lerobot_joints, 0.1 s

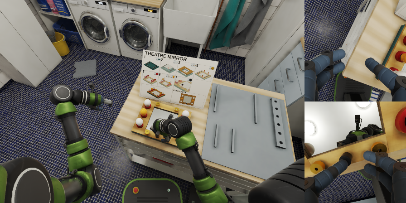R joints -24 -14 123 22 -73 147, 377 -41 59, 2 2 -100, -54 -84 -3, 25, tips 0 -21 143, 12 22 147, -12 22 146. L joints 21 5 114 59 -109 94, 508 251 147, 29 -19 -94, 5 -98 21, 32, tips 0 25 146, 12 -24 147, -12 -24 146. Torso joints 675. Base. Head 0 57. Camera 100 2 828, 54 0 -84, 0 -100 0
{"right_j1.pos": -24.2, "right_j2.pos": -14.4, "right_j3.pos": 123.3, "right_j4.pos": 22.1, "right_j5.pos": -73.4, "right_j6.pos": 147.1, "right_grip.pos": 20, "right_thumb_x.pos": 0.0, "right_thumb_y.pos": -20.9, "right_thumb_z.pos": 143.4, "right_index_x.pos": 11.5, "right_index_y.pos": 21.5, "right_index_z.pos": 147.0, "right_middle_x.pos": -11.5, "right_middle_y.pos": 21.5, "right_middle_z.pos": 146.1, "left_j1.pos": 21.2, "left_j2.pos": 5.0, "left_j3.pos": 114.4, "left_j4.pos": 59.0, "left_j5.pos": -109.0, "left_j6.pos": 93.7, "left_grip.pos": 25, "left_thumb_x.pos": 0.0, "left_thumb_y.pos": 24.9, "left_thumb_z.pos": 145.8, "left_index_x.pos": 11.5, "left_index_y.pos": -24.2, "left_index_z.pos": 146.8, "left_middle_x.pos": -11.5, "left_middle_y.pos": -23.9, "left_middle_z.pos": 146.4, "t1.pos": 675.2, "forward.pos": 0.0, "left.pos": 0.0, "turn_left.pos": 0.0, "pan.pos": 0.1, "tilt.pos": 57.3}

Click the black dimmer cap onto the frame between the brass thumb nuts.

{"right_j1.pos": -24.3, "right_j2.pos": -14.8, "right_j3.pos": 120.4, "right_j4.pos": 21.8, "right_j5.pos": -71.8, "right_j6.pos": 146.4, "right_grip.pos": 22, "right_thumb_x.pos": 0.0, "right_thumb_y.pos": -23.8, "right_thumb_z.pos": 146.2, "right_index_x.pos": 11.5, "right_index_y.pos": 21.4, "right_index_z.pos": 147.0, "right_middle_x.pos": -11.5, "right_middle_y.pos": 21.0, "right_middle_z.pos": 145.8, "left_j1.pos": 21.1, "left_j2.pos": 5.2, "left_j3.pos": 114.3, "left_j4.pos": 59.0, "left_j5.pos": -109.0, "left_j6.pos": 93.9, "left_grip.pos": 25, "left_thumb_x.pos": 0.0, "left_thumb_y.pos": 24.8, "left_thumb_z.pos": 145.9, "left_index_x.pos": 11.5, "left_index_y.pos": -24.3, "left_index_z.pos": 146.7, "left_middle_x.pos": -11.5, "left_middle_y.pos": -24.3, "left_middle_z.pos": 146.5, "t1.pos": 673.8, "forward.pos": 0.0, "left.pos": -0.1, "turn_left.pos": 0.0, "pan.pos": 0.0, "tilt.pos": 57.3}
